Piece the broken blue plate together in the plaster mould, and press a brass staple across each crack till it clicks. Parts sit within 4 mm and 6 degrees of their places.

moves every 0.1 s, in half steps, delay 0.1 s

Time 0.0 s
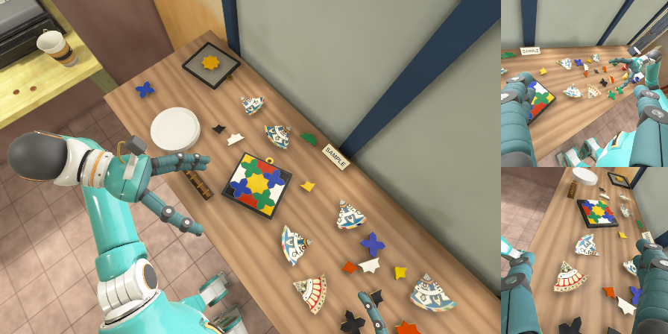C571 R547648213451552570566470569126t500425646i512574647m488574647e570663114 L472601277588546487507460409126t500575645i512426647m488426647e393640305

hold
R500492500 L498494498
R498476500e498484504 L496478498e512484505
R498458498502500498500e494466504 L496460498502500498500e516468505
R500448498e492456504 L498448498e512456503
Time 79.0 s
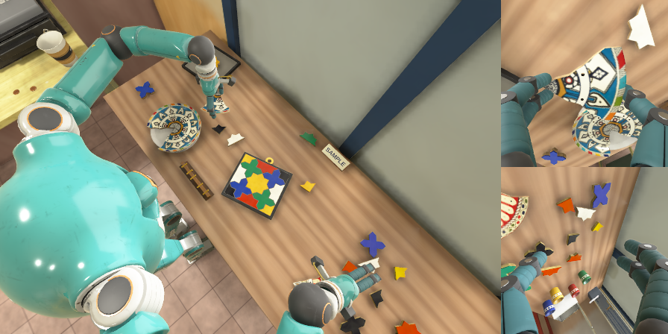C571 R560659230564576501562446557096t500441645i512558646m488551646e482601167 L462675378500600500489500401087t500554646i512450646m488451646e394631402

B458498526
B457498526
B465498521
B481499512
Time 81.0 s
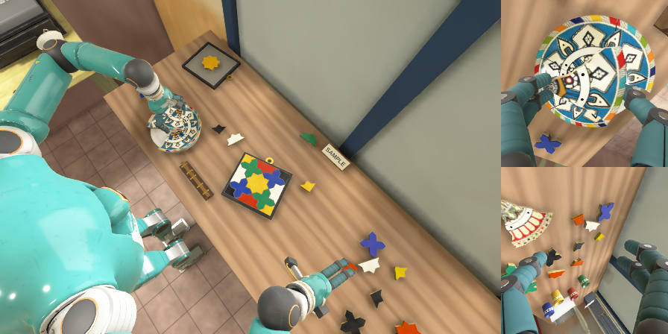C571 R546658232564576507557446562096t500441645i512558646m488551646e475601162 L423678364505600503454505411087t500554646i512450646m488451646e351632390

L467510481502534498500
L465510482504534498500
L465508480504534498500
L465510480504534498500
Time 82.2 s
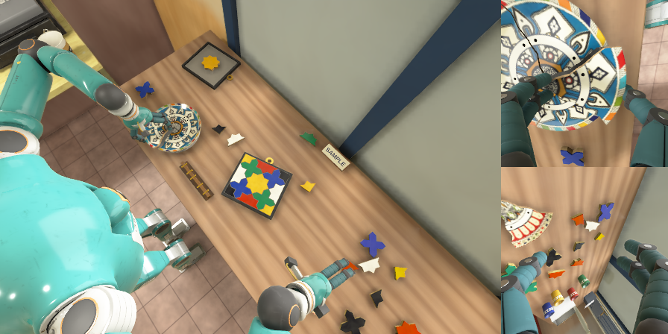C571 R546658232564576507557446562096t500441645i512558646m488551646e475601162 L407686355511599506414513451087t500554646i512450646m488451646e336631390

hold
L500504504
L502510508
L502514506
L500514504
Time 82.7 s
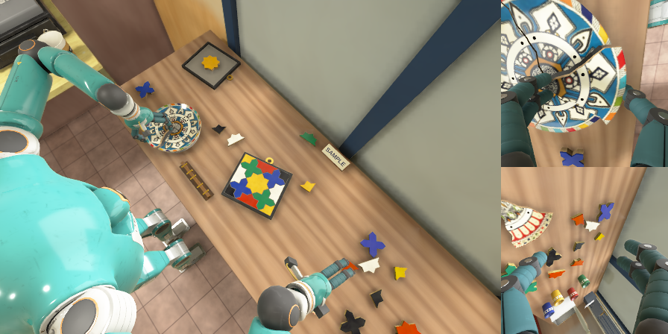C571 R546658232564576507557446562096t500441645i512558646m488551646e475601162 L407688356511599506414512450087t500554646i512450646m488451646e336632390

L502512502
L502510502
L504508502
L504506502
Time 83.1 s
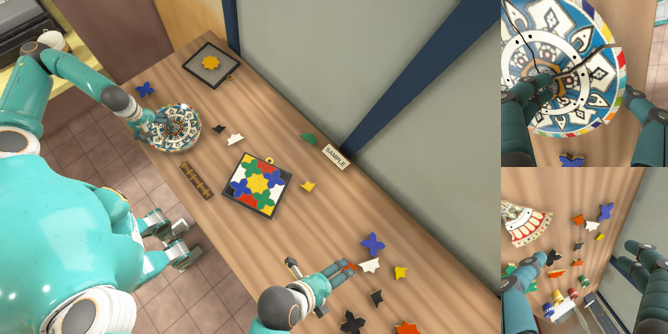C571 R546658232564576507557446562096t500441645i512558646m488551646e475601162 L407691356511599506414513450087t500554646i512450646m488451646e335633390

hold
hold
hold
Lt500503500i500500501m500495500
Lt500505499i500500501
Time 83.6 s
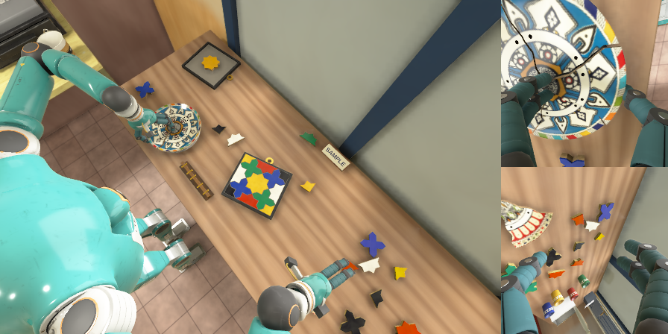C571 R546658232564576507557446562096t500441645i512558646m488551646e475601162 L407691357511599506414513450087t500554646i512450646m488451646e336634390

Lt500505499i500501500
L500500500i500501499m500495499
Lt500501500m500497500
hold
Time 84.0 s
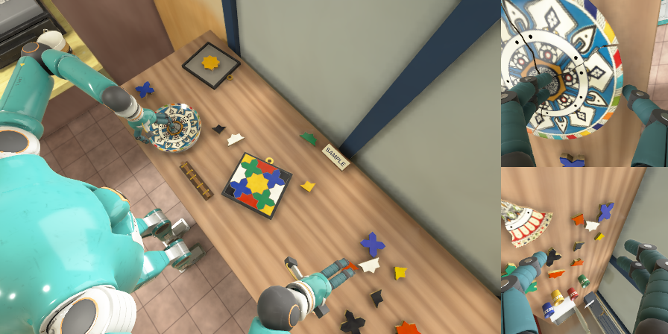C571 R546658232564576507557446562096t500441645i512558646m488551646e475601162 L407691357511599506414513450094t500559645i512451646m488445646e336634390

hold
Lm500499500
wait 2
L500486500
L500472500
L498466500
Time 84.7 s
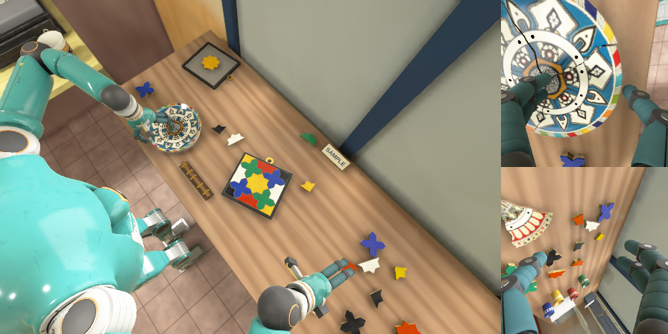C571 R546658232564576507557446562096t500441645i512558646m488551646e475601162 L407689357511599506414512450096t500559645i512450646m488443646e336633390

L498468498
L500480500
hold
L500500500
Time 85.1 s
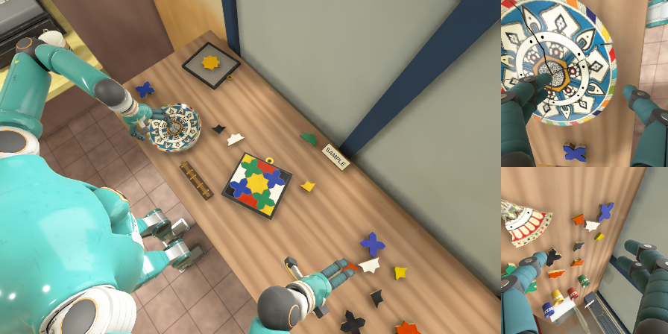C571 R546658232564576507557446562096t500441645i512558646m488551646e475601162 L407684356511599506414513450096t500559645i512450646m488443646e336630390

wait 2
Lt500503501i500496501m500497501
Lt500508502i500493502m500494502
Lt500512501i500482502m500487501
Lt500510500i500483500m500491500
Lm500493500
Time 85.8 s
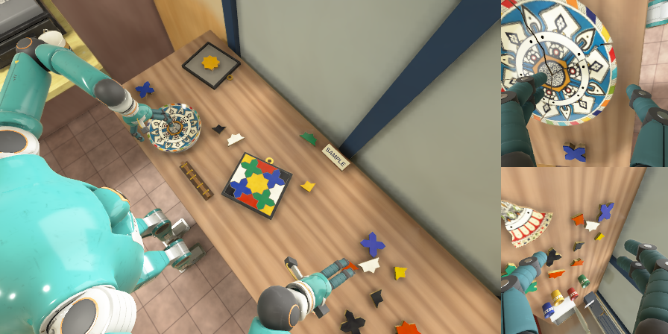C571 R546658232564576507557446562096t500441645i512558646m488551646e475601162 L407684356511599506414512450117t500569647i512437648m488433648e336630390

Lt500503499i500492498m500495499
Lt500503499i500495499
hold
L502500498500498500500t500496500i500505500m500504500
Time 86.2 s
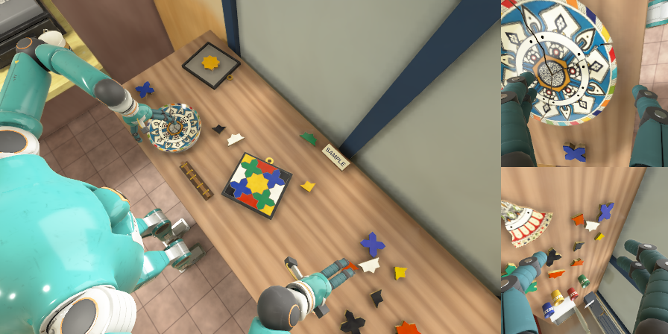C571 R546658232564576507557446562096t500441645i512558646m488551646e475601162 L407684356511599506414512450126t500574646i512427647m488427647e336630390

L506500490498490500500t500487500i500513500m500512500
L513500483498480500500i500512500m500512500
L521498475496472502500t500490500i500511500m500511500
L525498467494466502500t500493500i500511500m500511500
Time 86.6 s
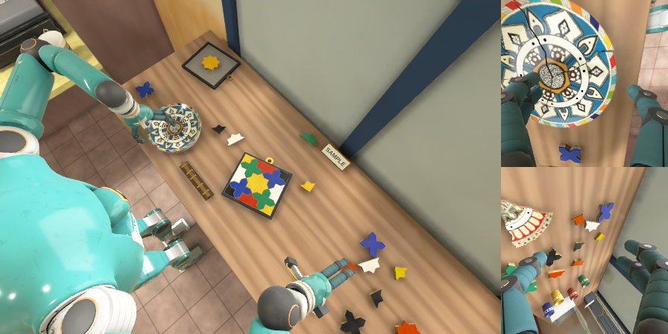C571 R546658232564576507557446562096t500441645i512558646m488551646e475601162 L409684354511599506418512444109t500564646i512438647m488437647e339631390

L526500465496462500500t500495500i500512500m500511500
L524500465496462500500t500495500i500511500m500511500e552512496
L524498465494464500500t500494499i500512496m500511497
L525500467494464502500t500492500i500512492m500511493
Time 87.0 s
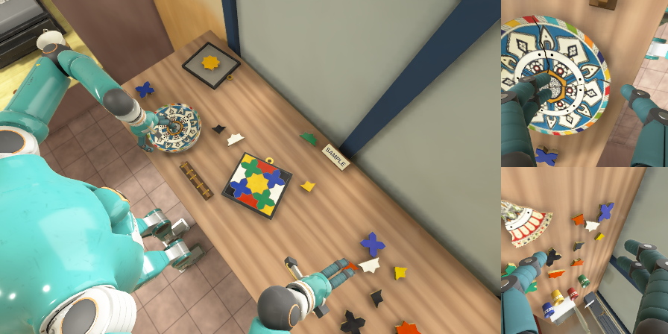C571 R546658232564576507557446562096t500441645i512558646m488551646e475601162 L414684347509599505437510423089t500557646i512451647m488450647e351635390

L525502467496462502500t500491500i500513486m500512487
L526500465496462502500t500491497i500511487m500512486
L526498465496464500500t500491494i500510492m500511491
L524498465496464500500t500491491i500510497m500511496
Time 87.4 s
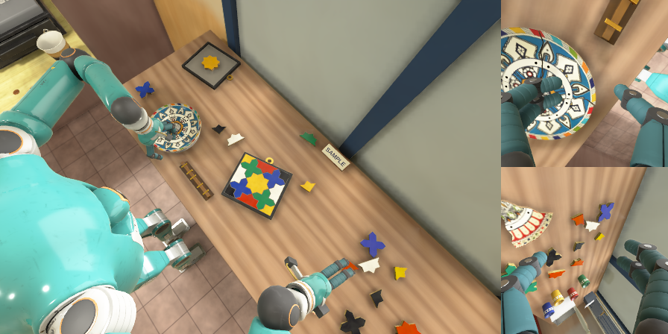C571 R546658232564576507557446562096t500441645i512558646m488551646e475601162 L420684339506600504461506408063t500547645i512467634m488466635e363639388

L526498465496464502500t500488487i500511499m500510499e548488490
L526500465496462502500t500489489i500513499m500513499e546478490
L526500465496462502500t500491493i500505499m500506499
L523500467496464502500t500494498i500505500m500505500
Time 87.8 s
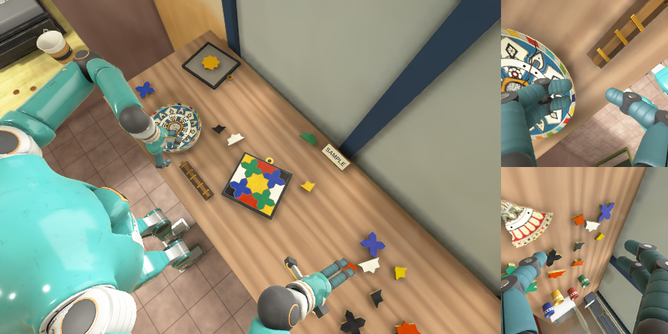C571 R546658232564576507557446562096t500441645i512558646m488551646e475601162 L426683331505600503492503400033t500531630i512482630m488481631e376638384

L523500467496464502500t500495500i500503500m500504500
L525498467498464500500t500495500e543490482
L526498465498464502500t500492500e543476482
L524498465498462502500e541486480
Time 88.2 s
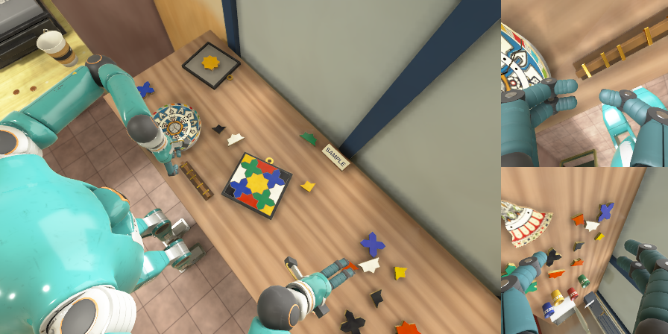C571 R546659232564576507557446562096t500441645i512558646m488551646e475601162 L431683323503600502520501402022t500524629i512485630m488485631e386636380

L526500465498462502500t500494500e539498478
L525502467496464502500t500495500
L525498467498464502500t500499499i500501500m500501500
L523498467498464502500t500499498i500503499m500502499
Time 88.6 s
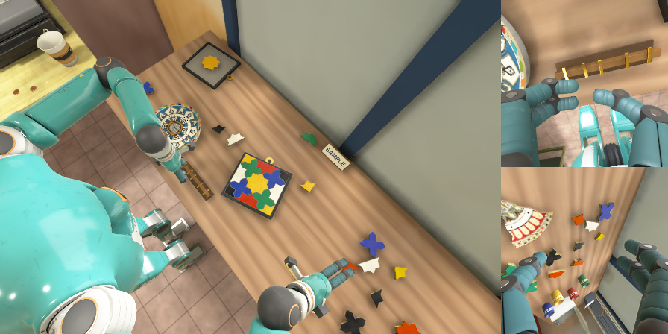C571 R546658232564576507557446562096t500441645i512558646m488551646e475601162 L436683316501600501544500410015t500518630i512485630m488486630e392636376

L521500471498468502500t500500499i500501500m500501500
L515500477498476502500t500498501i500499501m500499501
L509498486500486500500i500499501m500499501
Lt500499501m500499500
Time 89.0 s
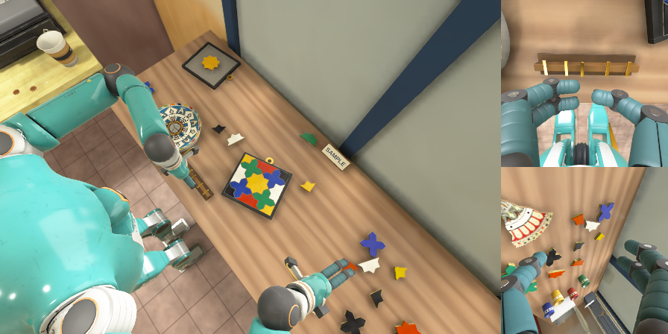C571 R546658232564576507557446562096t500441645i512558646m488551646e475601162 L441683310499600500565500424013t500516629i512486630m488486631e399637370

hold
hold
L500510504
L502522508
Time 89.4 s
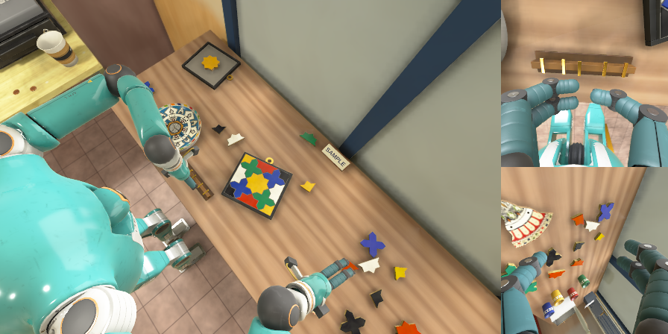C571 R546658232564576507557446562096t500441645i512558646m488551646e475601162 L441683310500600500565500424013t500516630i512486631m488486630e399637370

L503534514
L505540516
L503540514
L504534508
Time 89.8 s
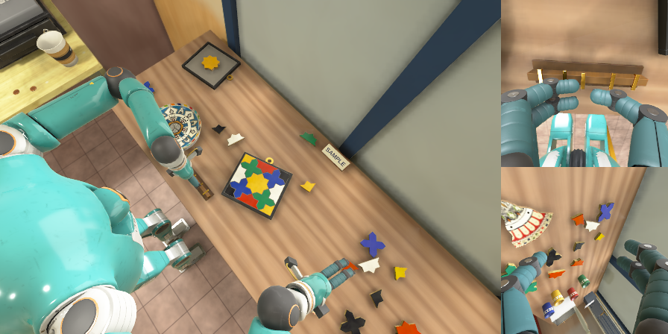C571 R546658232564576507557446562096t500441645i512558646m488551646e475601162 L442691313500600500565500424013t500516630i512486631m488486630e397640371

L502526504
L500516500
L500508500
hold
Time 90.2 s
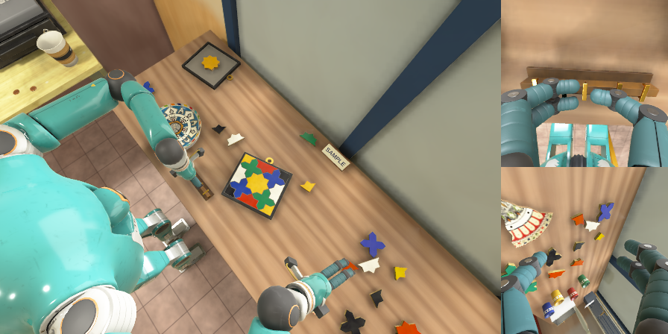C571 R546658232564576507557446562096t500441645i512558646m488551646e475601162 L443695313500600500565500424012t500515629i512487630m488486630e396643372

Li500499501
hold
Li500498501
hold
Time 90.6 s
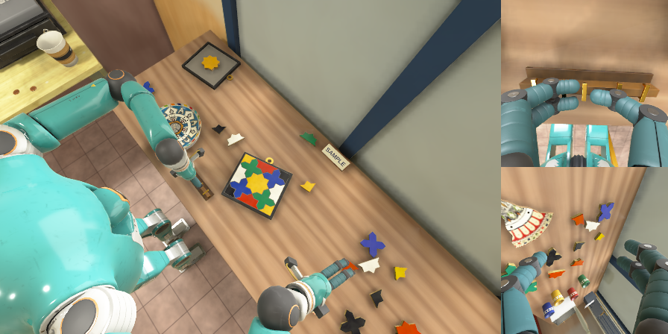C571 R546658232564576507557446562096t500441645i512558646m488551646e475601162 L443695313500600500565500424012t500515629i512486630m488486630e396643372

hold
Lt500497501i500502501m500503501
L500504500t500496501i500504501m500505501
Lt500496500m500505500
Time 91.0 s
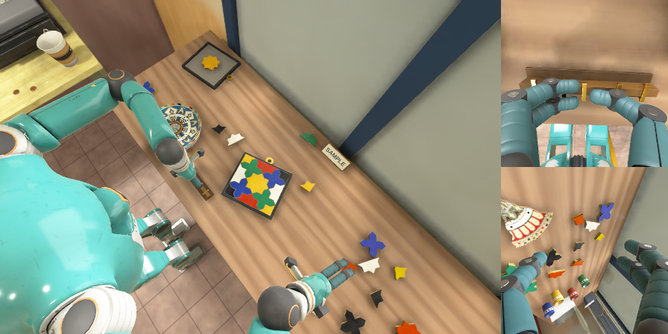C571 R546658232564576507557446562096t500441645i512558646m488551646e475601162 L443695313500600500565500424010t500514629i512487630m488487631e396643372

L500504500t500496500i500505500m500505499
Li500505500m500506499
Lt500497501m500505500
Lt500501500i500499500m500499500
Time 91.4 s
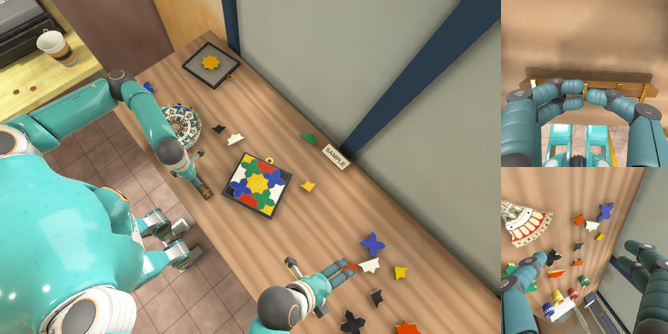C571 R546658232564576507557446562096t500441645i512558646m488551646e475601162 L443695313500600500565500424001t500510629i512492631m488493631e396643372

Lt500499499i500501499m500501499
L500500500t500498498m500502498
L500492500i500502500
L500482500
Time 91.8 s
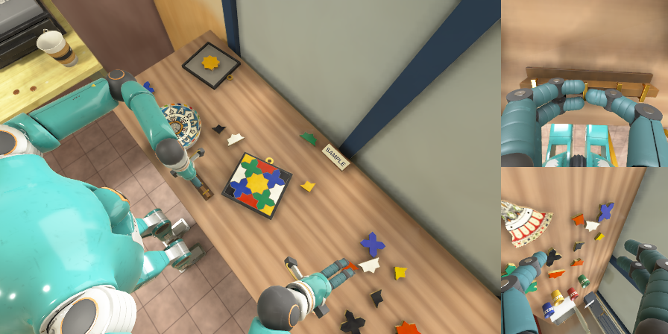C571 R546658232564576507557446562096t500441645i512558646m488551646e475601162 L443695313500600500565500424001t500510629i512492630m488493630e396643372

L500470500i500502499
L495464516500496500500t500497499
L488464546500494500500
L479474575500492500500
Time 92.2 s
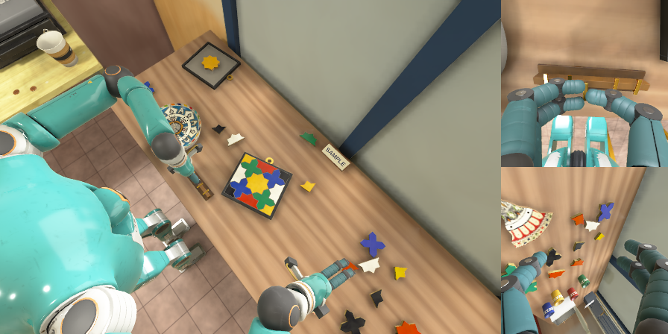C571 R546658232564576507557446562096t500441645i512558646m488551646e475601162 L442688316500600500567500425000t500510629i512493630m488493630e396640373

L472490595500490500500i500502499m500503499
L469502605500488502500
L471504607500486502500
L472506601500488500500
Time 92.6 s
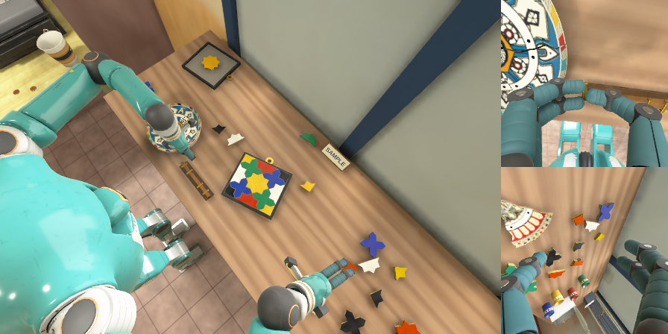C571 R546658232564576507557446562096t500441645i512558646m488551646e475601162 L436686337500600500573500431000t500510629i512493630m488493630e380637383

L472510593502490500500
L481518569502492500500
L493526534
L498524510
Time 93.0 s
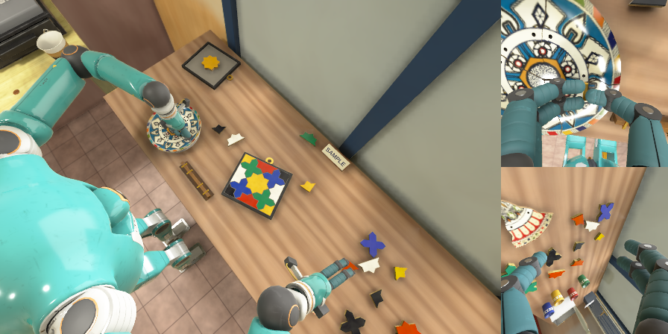C571 R546658232564576507557446562096t500441645i512558646m488551646e475601162 L431690355500600500577500437000t500510629i512493630m488493630e364636388

hold
hold
hold
L500504496500498500500
L498506492500496500500
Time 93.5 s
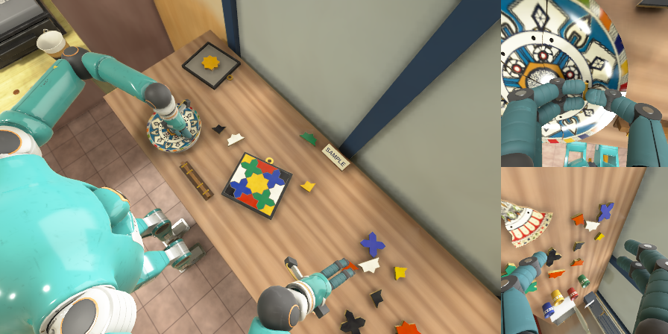C571 R546658232564576507557446562096t500441645i512558646m488551646e475601162 L431691355500600500577500437000t500510629i512493630m488493630e364637388

L498506494
L500504498
L500506500
L500508500
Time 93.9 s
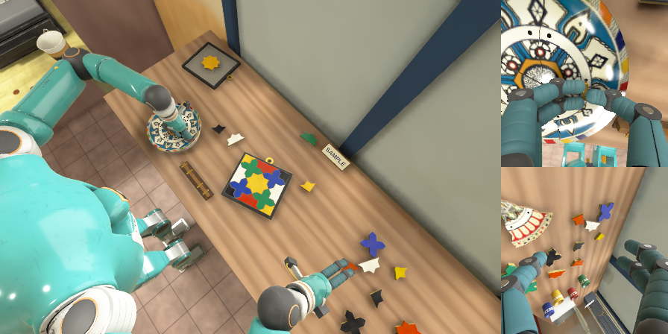C571 R546658232564576507557446562096t500441645i512558646m488551646e475601162 L431692354500600500578500438000t500510629i512493630m488493630e364637388

L500508500500506500500
L500508500500510500500
hold
hold
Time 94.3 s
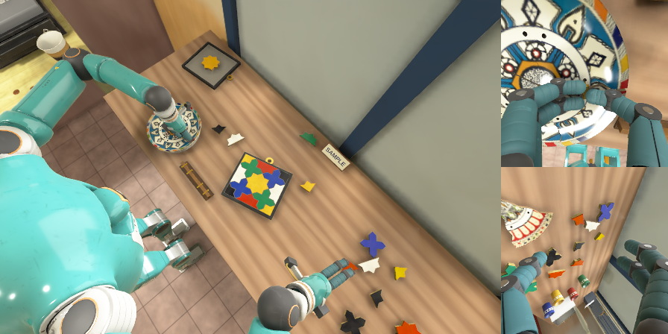C571 R546658232564576507557446562096t500441645i512558646m488551646e475601162 L431693354500600500576500435000t500510629i512494629m488493630e364638388

hold
L500502502
L500498502t500496498m500502501
L500494500
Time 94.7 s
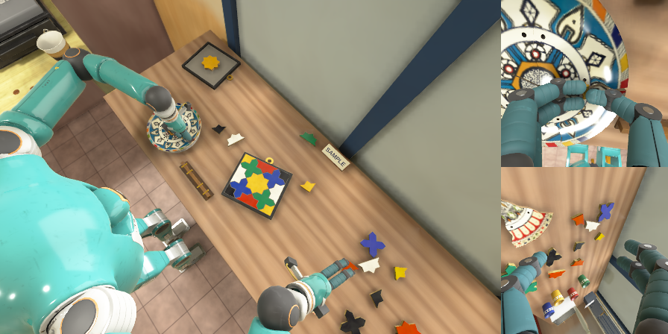C571 R546659232564576507557446562096t500441645i512558646m488551646e475601162 L431693354500600500576500435000t500510629i512494629m488493630e364638388

L500492500
L500494500
hold
hold
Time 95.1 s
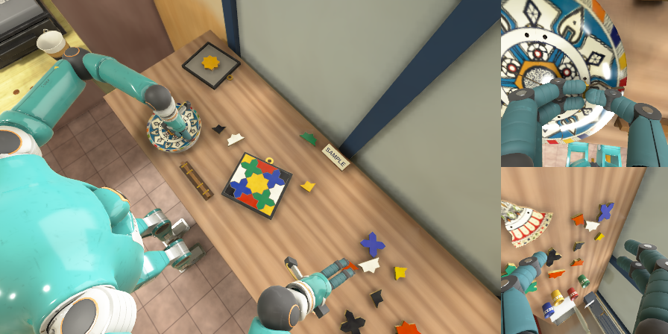C571 R546658232564576507557446562096t500441645i512558646m488551646e475601162 L431692354500600500576500435000t500510630i512493630m488493631e364637388

L500498500508496494500
L498496498517490487500
L498496498519488485500
L498498498517488485500
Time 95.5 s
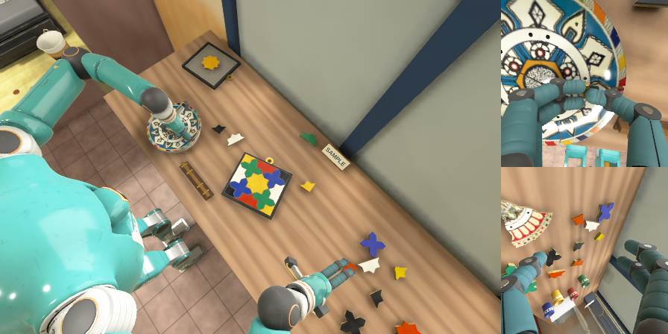C571 R546658232564576507557446562096t500441645i512558646m488551646e475601162 L431691354505600506578500437000t500510630i512493630m488493631e363637388

L498502500510492490500
L498506500
L500506500
L500506500
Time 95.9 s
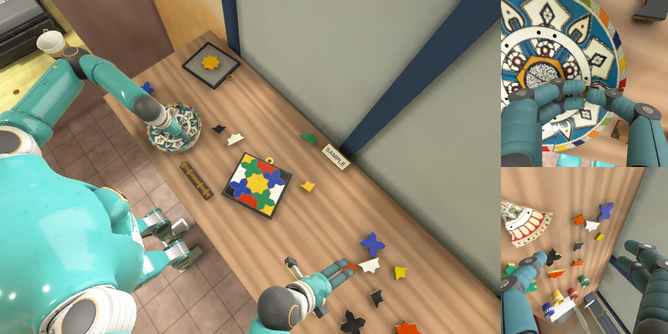C571 R546658232564576507557446562096t500441645i512558646m488551646e475601162 L430692354511598515581500442000t500510630i512493630m488493631e363637388

L502504502
Lt500496497i500501500m500503498
L502500502
L504500504
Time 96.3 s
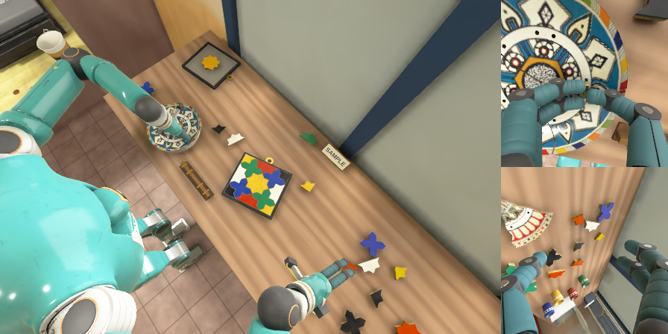C571 R546658232564576507557446562096t500441645i512558646m488551646e475601162 L431692354511598515581500442000t500510630i512493630m488493631e363638388

L504500504492500506500
L502502504483500513500
L502504504481500515500
L502506504481498513500
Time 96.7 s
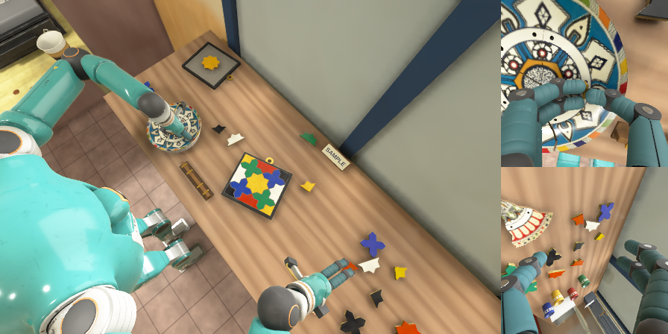C571 R546658232564576507557446562096t500441645i512558646m488551646e475601162 L431693355506599509581500442000t500510630i512493630m488493631e363637388

L502504502488494507500
L500504500496490504500
hold
hold
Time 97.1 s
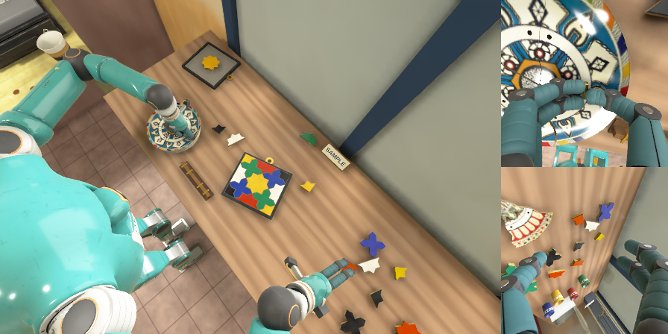C571 R546658232564576507557446562096t500441645i512558646m488551646e475601162 L431693355500600500584500445000t500510629i512492631m488493631e364638388

Li500502499
hold
Lt500497498m500502499
L500498500t500499500i500501500m500501500
L500496500t500501500i500499500m500499500
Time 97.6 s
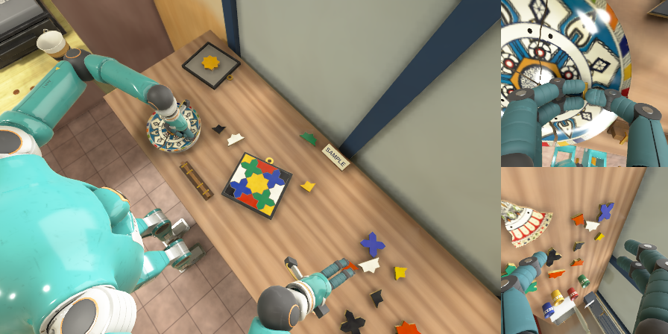C571 R546658232564576507557446562096t500441645i512558646m488551646e475601162 L431693355500600500584500446000t500510629i512492631m488493631e364638388

L500492498t500502500i500498500m500498500
L498490498t500504500i500496500m500496500
Lt500503500i500496500m500496500
hold
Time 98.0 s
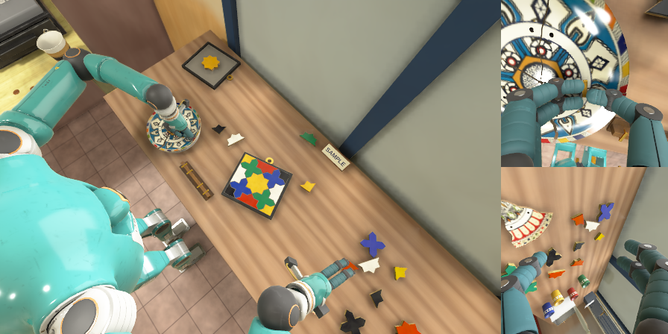C571 R546658232564576507557446562096t500441645i512558646m488551646e475601162 L431692355500600500584500446004t500512630i512491631m488491631e364638388

hold
hold
Lt500495500i500504500m500505500
L500502498t500494500i500505500
L500504498i500505500m500505500
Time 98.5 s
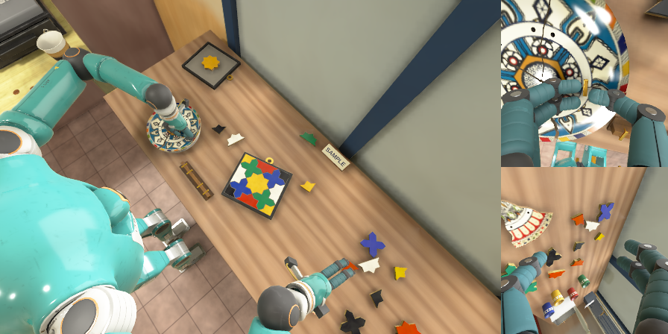C571 R546658232564576507557446562096t500441645i512558646m488551646e475601162 L431692355500600500584500446004t500511630i512490631m488490631e364638388

L500506500t500496500i500505500m500505500
L500510500t500500499i500501499m500502499
L498514500t500498498i500503498m500503498
L498518500t500497498m500503498
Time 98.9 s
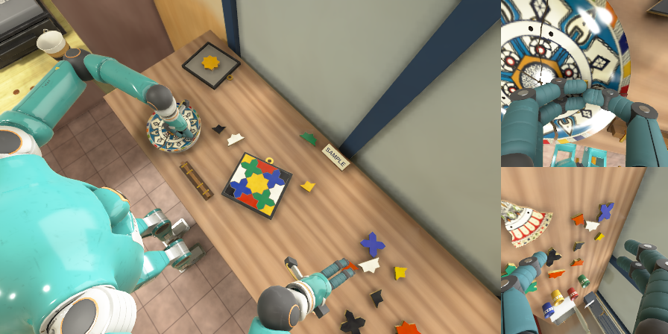C571 R546658232564576507557446562096t500441645i512558646m488551646e475601162 L431693355500600500584500446000t500507629i512494630m488495631e364638388

L496522500
L496526502
L494532502m500501501
L494536502
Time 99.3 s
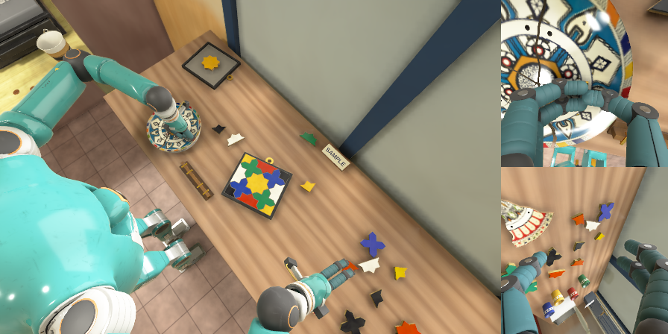C571 R546658232564576507557446562096t500441645i512558646m488551646e475601162 L431694354501600500584499446000t500506627i512495628m488496628e364639388

L494536502
hold
L502502502500500500500
R502500504
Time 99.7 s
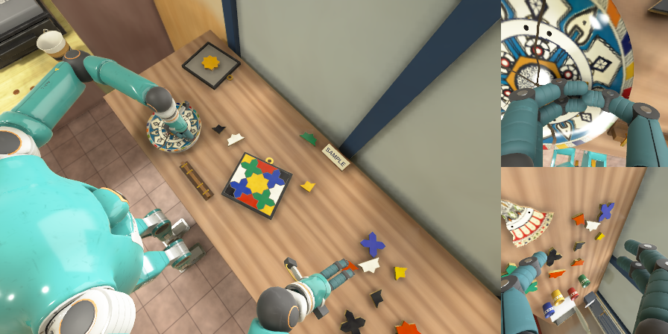C571 R546659232564576507557446562096t500441645i512558646m488551646e475601162 L431694354501600500584499446000t500506626i512495627m488496627e363639388

hold
hold
L498506500t500499500
L498504500
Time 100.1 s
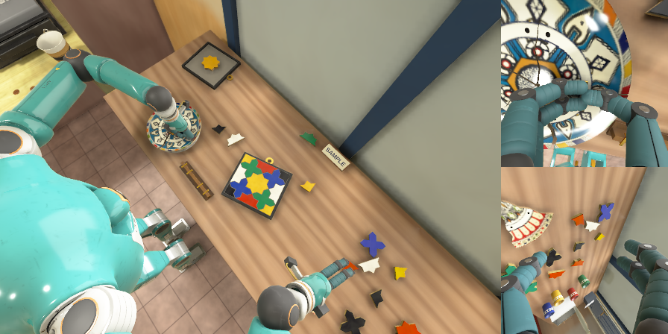C571 R546658232564576507557446562096t500441645i512558646m488551646e475601162 L431694355502600500584499446000t500505628i512495629m488496629e363639388

L498502500
hold
L498498500
L496494500
L496490500
L498488500
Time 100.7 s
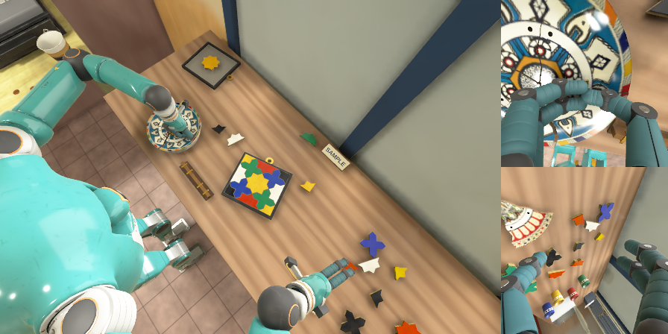C571 R546658232564576507557446562096t500441645i512558646m488551646e475601162 L431693355501600500584499446000t500506628i512495629m488496630e363638388

L500488500
L500490500
L500494500
hold
